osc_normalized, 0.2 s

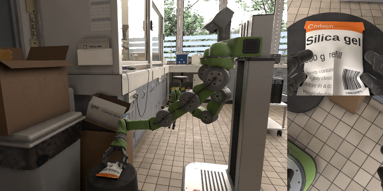R 368 -272 502, 24 27 -93, 58 -81 -9, 126, tips 18 -74 147, 18 74 147, -18 74 147, -18 -74 147. L 603 236 426, 0 75 -66, 100 1 0, 74, tips 18 50 147, 18 -40 147, -18 -53 146, -18 50 146. Camera 203 1140 993, 24 -96 -18, -97 -24 -1

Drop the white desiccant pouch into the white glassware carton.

[0.000, 0.000, 0.000, 0.000, 0.000, 0.000, -1.00, 0.000, 0.000, 0.000, 0.000, 0.000, 0.000, 0.000, 0.000, 0.000, 0.000, 0.000, 0.000, 0.000, 0.000, 0.000, 0.000, 0.000, 0.000, 0.10, 0.000, -0.028, 0.000, 0.000, 0.043, 0.000, 0.000, 0.019, 0.000, 0.000, -0.020, -0.001]
